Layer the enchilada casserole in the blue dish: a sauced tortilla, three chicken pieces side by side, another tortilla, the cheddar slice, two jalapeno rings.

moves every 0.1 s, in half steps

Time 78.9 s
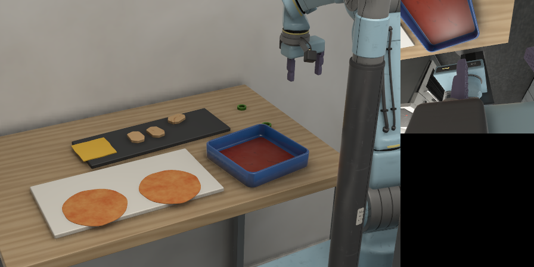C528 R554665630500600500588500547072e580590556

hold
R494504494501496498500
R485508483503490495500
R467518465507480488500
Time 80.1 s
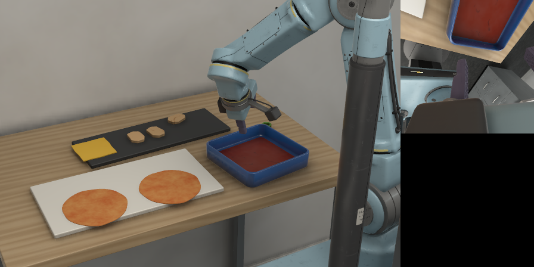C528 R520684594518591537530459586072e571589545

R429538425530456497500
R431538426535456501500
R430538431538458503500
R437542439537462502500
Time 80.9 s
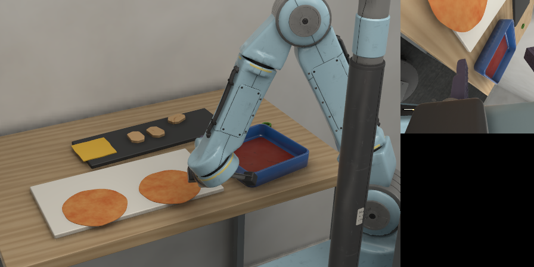C528 R499703571491567574492426567072e544597545

R497514501
hold
hold
hold
R493506500504500500500
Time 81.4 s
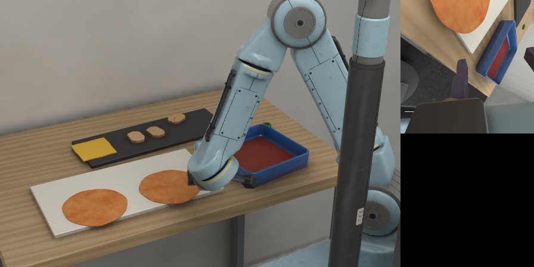C528 R498703571491567574492426567072e542598545

R484516499509500501500
R468534499514500500500
R455546500521502501500
R450554502522500502500
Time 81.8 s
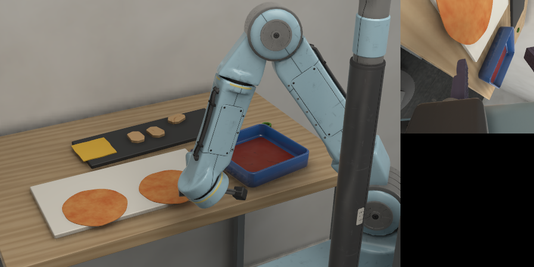C528 R492710571491559580493419558072e528606545

R456552503520500503500
R473540509512500503500
R487528513506500501500
R495514523
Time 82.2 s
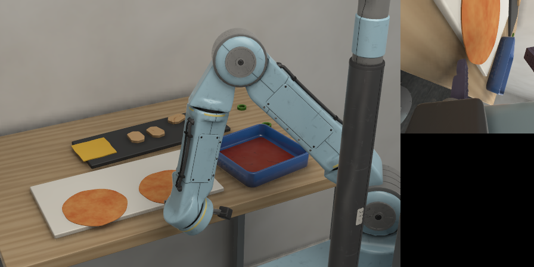C528 R486719573491550586495413550072e515617544

R497506527
R500502523
R499500513
hold
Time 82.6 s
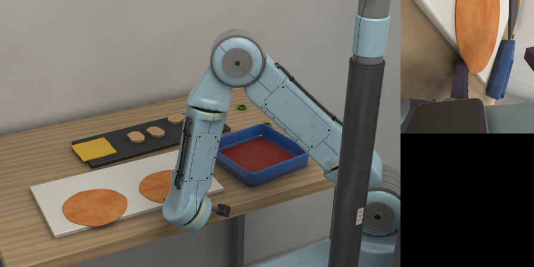C528 R485720577491550586495413550072e515617546

hold
hold
R500490504500500500460
R497480508500500500460
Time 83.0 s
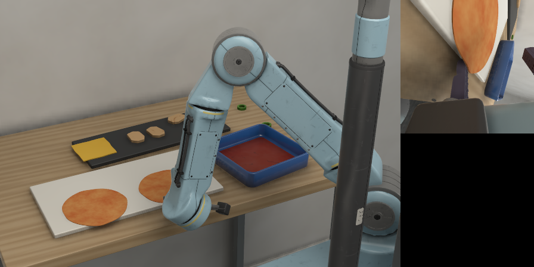C528 R485719578491550586494413550070e516617546

R495480511500500500460
R493488515500500500460
R494494510500500500460
R498498503500500500468
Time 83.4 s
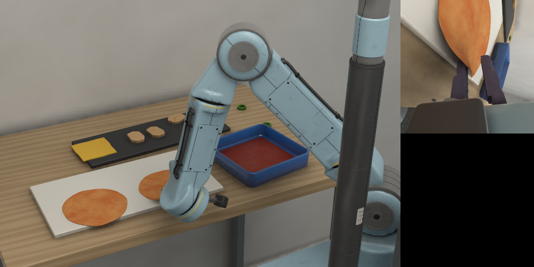C528 R484716580491550586495414550018e518615547

hold
R500498500
R498484503497502501500
R496464507494506501500
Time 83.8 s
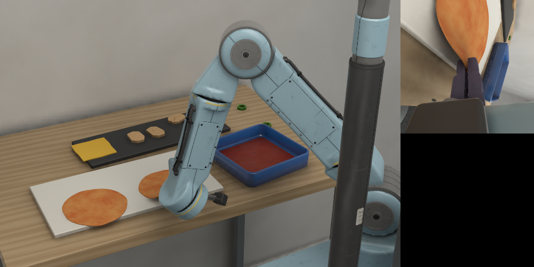C528 R483713581492551585495414551002e519613548

R493434515490510501500
R491408522486516500500
R489390526485518502500
R489388529486518500500
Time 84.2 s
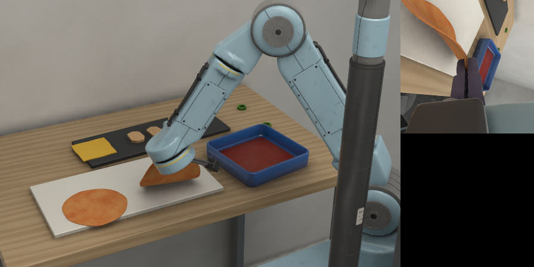C528 R482696585499559581501419559002e534603548

R498390537484520499500
R511400550483520501500
R536428567483518504500
R557458583485518505500
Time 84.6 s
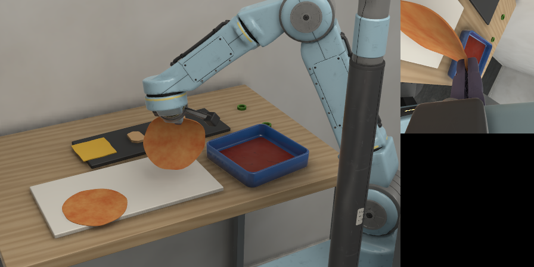C528 R486674598511569571513428568002e548596549

R569482590488516504500
R574496589488512504500
R578502591488512504500
R579502592488514504500
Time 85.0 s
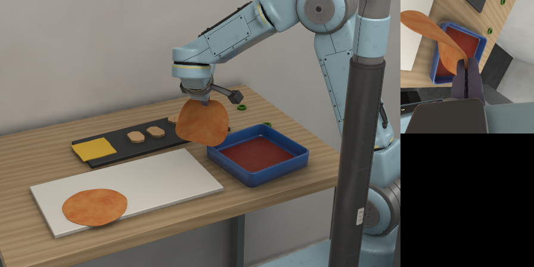C528 R502673618515576563522435573002e557593553

R576502590491512504500
R579502589491512504500
R579502589491512504500e528504539
R578502591489514503500
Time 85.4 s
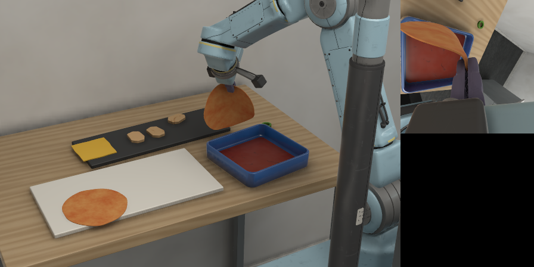C528 R519674638519581556530441575002e563594560

R578502591489514503500
R574502589491512504500
R574500589492512502500
R570502584492512502500
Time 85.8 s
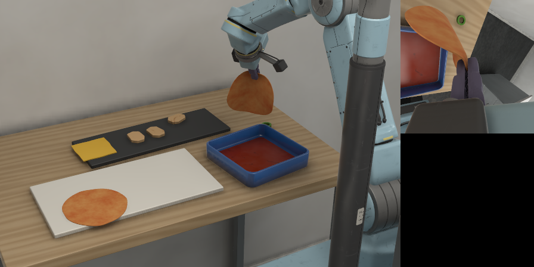C528 R534674656522585548538447576002e567597571

R552502561493510500500
R535500538496506500500
R515498517
R504500505
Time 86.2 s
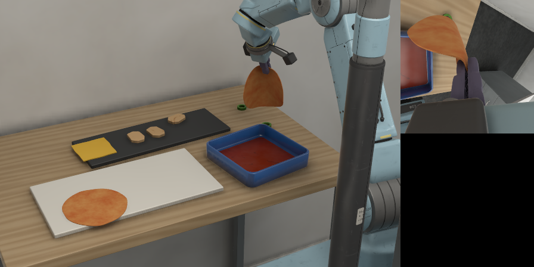C528 R542674666524587544541450576002e568599577

hold
hold
hold
hold
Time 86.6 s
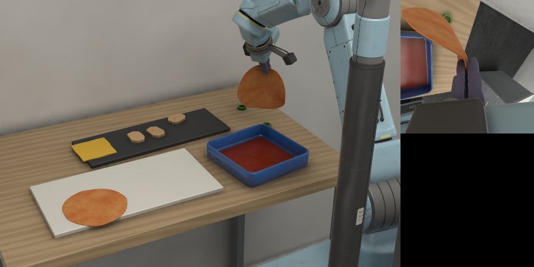C528 R542674666525586544541450576002e568599577

hold
hold
hold
hold
